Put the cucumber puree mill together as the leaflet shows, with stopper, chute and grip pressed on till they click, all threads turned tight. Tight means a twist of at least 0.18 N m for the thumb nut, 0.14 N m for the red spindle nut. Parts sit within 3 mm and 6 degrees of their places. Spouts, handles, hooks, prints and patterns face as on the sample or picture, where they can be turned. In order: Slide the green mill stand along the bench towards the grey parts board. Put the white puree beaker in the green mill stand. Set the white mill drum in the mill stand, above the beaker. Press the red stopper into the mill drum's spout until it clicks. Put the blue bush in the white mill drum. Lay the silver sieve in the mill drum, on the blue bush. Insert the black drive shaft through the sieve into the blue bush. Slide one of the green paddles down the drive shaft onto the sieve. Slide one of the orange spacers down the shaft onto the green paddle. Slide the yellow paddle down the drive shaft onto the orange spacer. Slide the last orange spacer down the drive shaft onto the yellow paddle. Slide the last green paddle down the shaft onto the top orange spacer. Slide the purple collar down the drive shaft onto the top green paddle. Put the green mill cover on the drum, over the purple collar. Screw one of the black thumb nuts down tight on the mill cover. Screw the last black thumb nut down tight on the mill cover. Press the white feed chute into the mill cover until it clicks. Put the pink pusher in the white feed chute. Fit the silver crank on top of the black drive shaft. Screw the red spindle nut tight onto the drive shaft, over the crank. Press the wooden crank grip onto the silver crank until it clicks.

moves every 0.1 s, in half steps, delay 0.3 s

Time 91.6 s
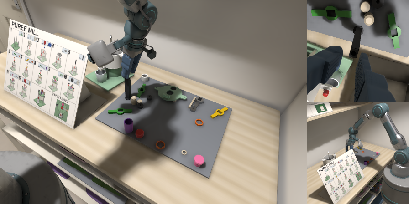C543 R475605402477597513451500413024e451480332

hold
hold
R497498499
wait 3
R499508498
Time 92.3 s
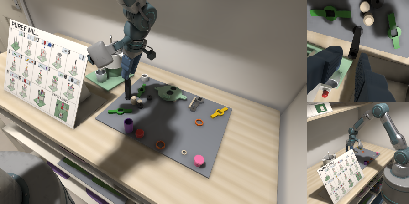C543 R475605402478597513451500413024e451480332

R499520498
R498534501
R497542499
R499546498
R499546498
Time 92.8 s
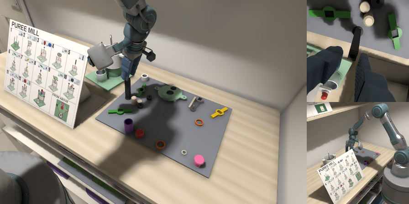C543 R475608402478597513451500413024e452482334

R499546498
R497546499
R500540500
R500532500
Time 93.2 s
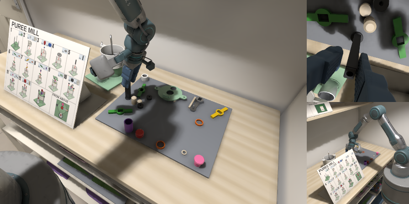C543 R474619402477597512451500413024e455487339

R500522500
R500516500
R500508500
hold
